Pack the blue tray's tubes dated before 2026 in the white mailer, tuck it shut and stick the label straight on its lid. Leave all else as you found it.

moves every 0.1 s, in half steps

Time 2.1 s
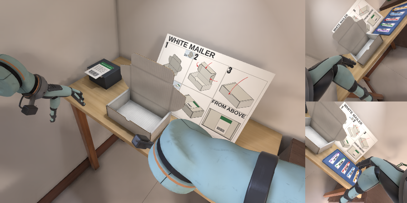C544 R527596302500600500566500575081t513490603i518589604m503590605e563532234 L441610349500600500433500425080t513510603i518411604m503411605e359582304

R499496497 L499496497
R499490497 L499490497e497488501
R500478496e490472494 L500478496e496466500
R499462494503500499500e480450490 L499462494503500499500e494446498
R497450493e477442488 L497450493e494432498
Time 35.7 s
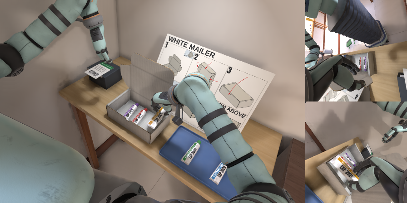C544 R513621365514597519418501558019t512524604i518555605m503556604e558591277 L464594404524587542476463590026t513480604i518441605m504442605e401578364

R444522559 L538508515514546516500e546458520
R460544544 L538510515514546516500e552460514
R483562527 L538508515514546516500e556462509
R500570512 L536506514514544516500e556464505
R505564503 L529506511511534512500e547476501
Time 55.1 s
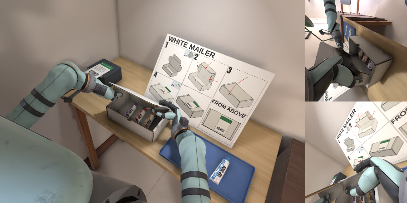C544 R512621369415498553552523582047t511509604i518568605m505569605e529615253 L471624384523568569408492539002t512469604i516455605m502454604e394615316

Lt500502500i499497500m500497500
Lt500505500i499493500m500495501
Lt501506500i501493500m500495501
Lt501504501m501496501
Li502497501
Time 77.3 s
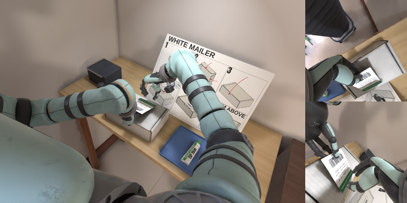C544 R504621382500600499414500551026t513520604i518558605m504559606e544583302 L491623366531543585507410543000t513466604i519459605m504456604e414604337

R478536512 L498516496t503487495i498509496m500505497e491490518
R491532504 L498514496e494490517
R496528500 L499506497e498492511
R498526499
R499520497
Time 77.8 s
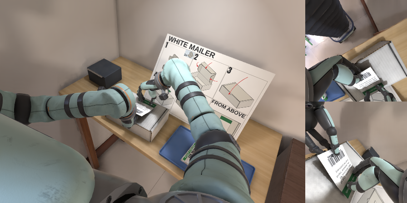C544 R502630384500600500414500552026t513520604i518558605m504559606e539585303 L491626366531543585507410543000t514467604i520460605m504456604e413602340

R499516497500502500500 L498498499
R499512497
R499512497
hold
Rt500501500m499501500
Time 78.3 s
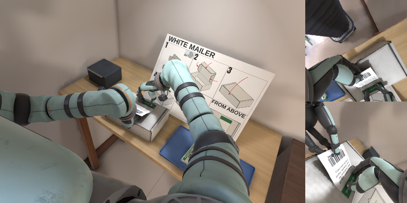C544 R502630384500600500415500552026t512519604i518558605m504558605e538586303 L491626366531543585507410543000t514467604i520460605m504456604e413602340

hold
hold
Lt502490497i497508497m500504498
Rt501505499i500498500m500499500 Lt501497499i499502499m500501499
Rt501510498i500495499m501498500 Lt500501500i500499500m500499500
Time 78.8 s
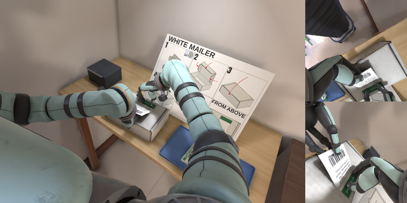C544 R502631384500600500415500552026t512520604i518558605m503558604e538586303 L491626366531543585507410543000t513468605i520460605m504456604e413602340

Li501497500m500498500
Lt500501499i501496500m500498500
Rt500505499 Lt500501499i502494501m500497500
Rt500501501i500501501m500499501 Lt500504500i502491500m500494501
Rt500499501m500500501 Lt500505500i501486500m500495501
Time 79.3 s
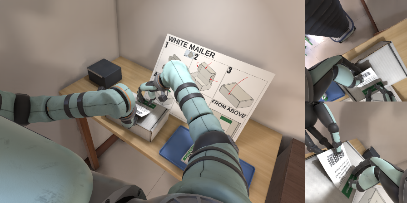C544 R502631384500600500415500552016t513527603i518554604m504557604e538586303 L491626366531543585507410543006t513472604i521455606m504451604e413602340

Rt500497501i500502501 Lt500503500i498488498
Rt500496501i500503501m500501501 Li497489497m499499500
Li497497500m499499500
Rt500495501i500504501 Li499502501
Li500504502m500499501
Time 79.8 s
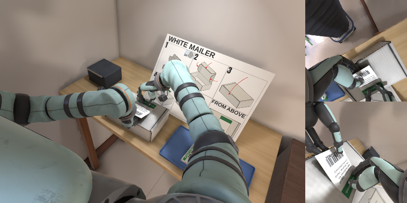C544 R502631384500600500415500552016t513526603i518553604m504557604e538586303 L491626366531543585507410543014t513474604i518446605m503448605e412602340

Li500503501
hold
Rt500495501
Ri500505501
hold
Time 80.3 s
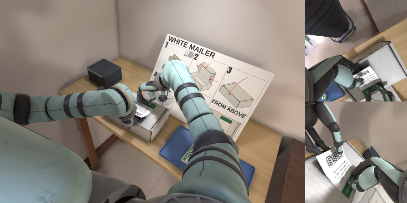C544 R502631384500600500415500552016t513526603i518554604m504557604e538586303 L491626366531543585507410543014t513474604i518448605m503447606e412602340

Rm500502501 L503498499m500501499
hold
hold
L498496496
L495496492
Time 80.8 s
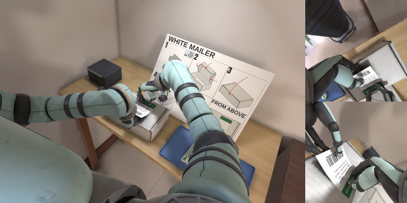C544 R502631384500600500415499552017t513526603i518554604m504557604e538586303 L491626365531543585507410543013t513474604i518448605m503448605e413602340

Rt500495501 L496496495
hold
hold
hold
R502510497 L496498495
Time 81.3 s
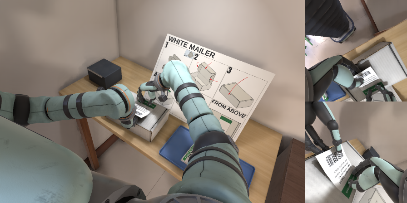C544 R502631384500600500415499552017t513526603i518554604m504557604e538586303 L491626365531543585507410543013t513474604i518448605m503448605e412603340

L493496489
L490494482
L486492477
L482486469
R502506497 L475482468e487510487
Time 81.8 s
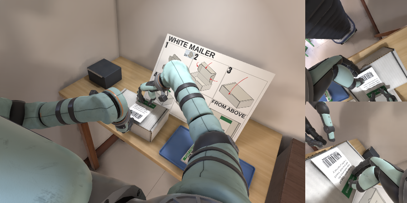C544 R502631384500600500415499552018t513526603i518554604m504557604e538586303 L487624358531543585507410543013t513474604i518448605m503448605e410605337

R502496497 L466484486e477504499
R499486494 L459488509
R487478480 L443486526
R478478464t500498500 L429484530
R476496459 L421482535
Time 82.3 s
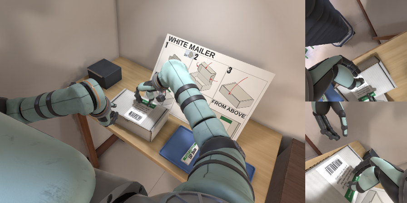C544 R499628379500600500415500552025t513521604i518558605m504559605e541587300 L472620363531543585507410543013t513474604i518448605m503448605e398605338

R477514462 L420480537
R487520480t500499501 L423482536
R497518493 L429484533e430480505
R499512497 L445486527
R501510498 L462490519
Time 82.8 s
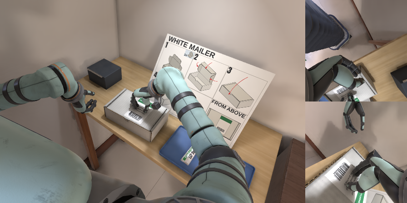C544 R496631375500600500415500552026t512519605i518558605m504558605e542591297 L454616371531543585507410543013t513474604i518448605m503448605e377600341

Rt500501500i500501500 L482494510
R503506499
R504498498
R500486496
R490478482m499501501
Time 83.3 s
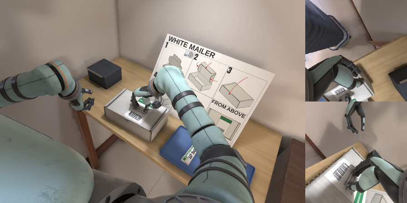C544 R496629374500600500415500552026t513520604i518559605m504559605e542590297 L452616373531543585507410543013t513474604i518448605m503448605e375599341

R479480466
R478496460m500499500
R480514464m500499500
R487520480
R497518493
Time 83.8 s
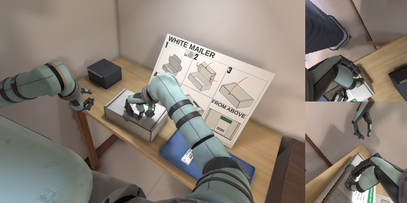C544 R492631367500600500415500552026t513520604i518559605m503558605e544594291 L451616372531543585507410543013t513474604i518448605m503448605e375599341

R501510498
R501510498
R501508498m501501500
R501506498
R501494498
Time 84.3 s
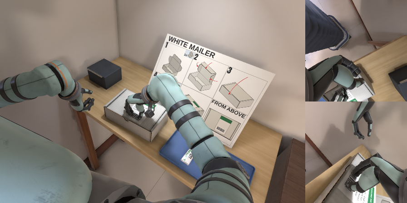C544 R492631367500600500415500552026t513520604i518559605m504558605e543594292 L451616372531543585507410543013t513474604i518448605m503448605e375599341

R502478497
R500462496
R500454493
R508440488
R519430481
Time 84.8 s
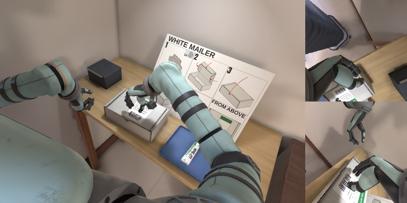C544 R492621366500600500415500552026t512520604i518559605m504559605e548590293 L451616372531543585507410543013t513474604i518448605m503448605e375599341

R540436471e540476485
R556446464
R561458460
R558466461
R548474469
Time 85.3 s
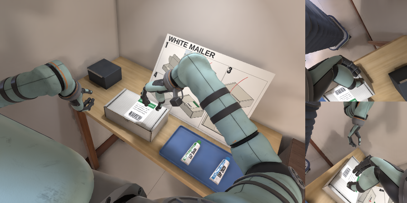C544 R506608357500600501415500552026t512520604i518559605m504559605e560583285 L452616372531543585507410543013t513474604i518448605m503448605e375599341

R533482478
R516490489
hold
hold
hold
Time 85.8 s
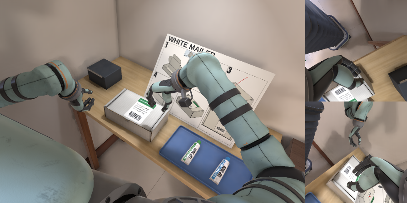C544 R511606354500600500415500552026t512520604i518559605m504559605e564582282 L451616372531543585507410543013t513474604i518448605m503448605e375599341

hold
hold
hold
hold
hold
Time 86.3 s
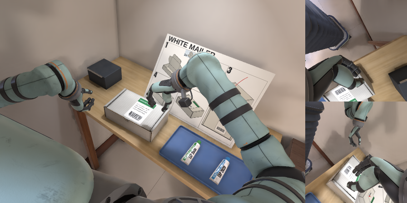C544 R511606354500600500415500552026t512520604i518559605m504559605e564582282 L452616372531543585507410543013t513474604i518448605m503448605e375599341

hold
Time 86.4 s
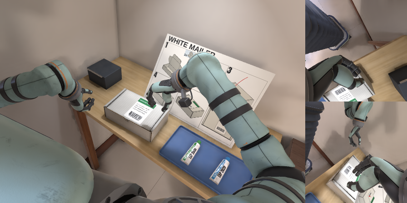C544 R511606354500600500415500552026t512520604i518559605m504559605e564582282 L452616372531543585507410543013t513474604i518448605m503448605e375599341

hold
R499496497
done
